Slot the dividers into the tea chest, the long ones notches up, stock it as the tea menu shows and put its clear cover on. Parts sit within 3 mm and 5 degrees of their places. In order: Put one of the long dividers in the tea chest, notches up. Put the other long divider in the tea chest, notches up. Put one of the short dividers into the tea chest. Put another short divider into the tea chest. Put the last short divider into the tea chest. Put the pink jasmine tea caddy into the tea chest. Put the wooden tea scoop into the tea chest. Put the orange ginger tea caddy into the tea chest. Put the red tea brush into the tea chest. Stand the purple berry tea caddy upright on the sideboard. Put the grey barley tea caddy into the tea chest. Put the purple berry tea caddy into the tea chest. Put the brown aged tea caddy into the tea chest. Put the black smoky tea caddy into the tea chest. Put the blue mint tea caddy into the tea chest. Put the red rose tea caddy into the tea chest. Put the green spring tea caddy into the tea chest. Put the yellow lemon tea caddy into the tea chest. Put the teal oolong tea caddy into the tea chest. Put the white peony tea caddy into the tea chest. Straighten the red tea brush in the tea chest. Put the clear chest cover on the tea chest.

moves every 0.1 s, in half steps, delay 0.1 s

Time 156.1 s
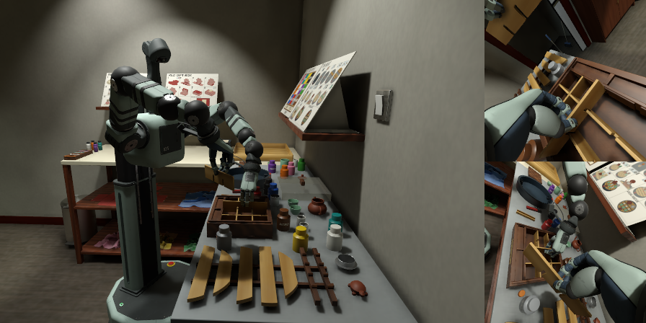C515 R480563457491600498576508565000t513533604i518546604m503545602r491534556e408498476 L501606493496599514514487598000t514467604i518453604m503455601r492466556e481527571

L498510504
L500510503
L500510503
L498510504
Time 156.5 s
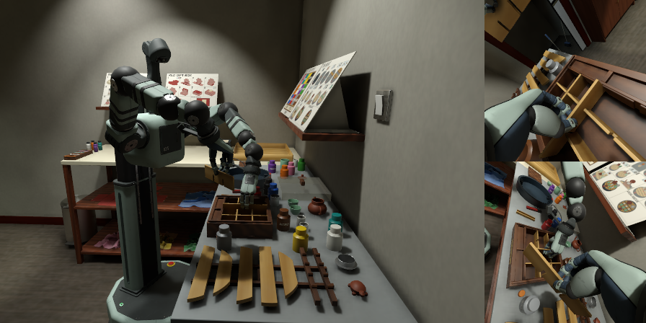C515 R480563457491600498576508565000t513533604i518546604m503545602r491534556e408498476 L501609493496599514514487598000t514467604i518453604m503455601r492466556e481529571

L498510504
L500510503
L498510501
L497510502
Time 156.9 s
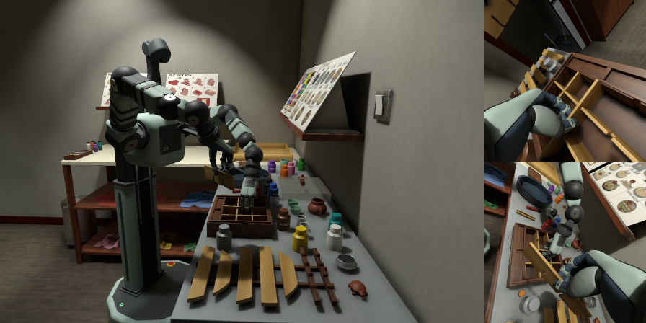C515 R480563457491600498576508565000t513533604i518546604m503545602r491534556e408498476 L501611493496599514514487598000t514467604i518453604m503455601r492466556e482530570

L498506504
hold
L500498503
hold
